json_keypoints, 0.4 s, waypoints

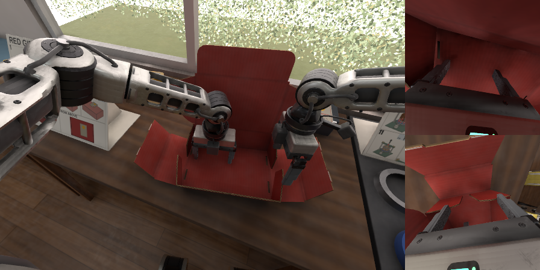R 395 -158 99, -11 -1 -99, -99 -4 11, 108. L 438 25 15, 0 0 -100, -1 -100 0, 98. Base. Head 8 50. Camera 113 12 500, 65 9 -76, 15 -99 0
{"right": {"points": [407.7, -156.2, 218.4, 458.6, -155.4, 92.3, 331.5, -160.4, 105.8]}, "left": {"points": [437.5, 25.1, 134.7, 437.2, -34.1, 14.7, 438.5, 84.2, 14.7]}, "base": [0.0, 0.0, 0.000], "head": [0.146, 0.864]}

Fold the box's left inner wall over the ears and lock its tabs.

{"right": {"points": [405.2, -157.8, 209.3, 466.6, -155.2, 88.6, 341.2, -161.6, 90.0]}, "left": {"points": [437.8, 25.9, 114.8, 437.1, -34.0, -4.7, 438.5, 84.1, -5.6]}, "base": [0.1, 0.0, 0.000]}
